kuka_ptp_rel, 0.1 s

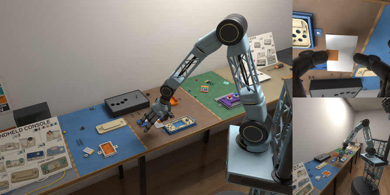R joints 15 17 4 130 -5 17 -56, 599 -110 107, 26 -6 -96, 64 76 13, 48, tips 0 -37 160, 30 100 174, 0 34 161, -30 100 174. Torso joints 487. Base. Camera 273 1112 1115, 26 -80 -55, -96 -29 -3

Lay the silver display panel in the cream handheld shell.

PTP_REL {A1 -0.48, A2 -0.48, A3 -2.05, A4 0.73, A5 1.94, A6 -0.10, A7 4.91}
GRIP(32.2)
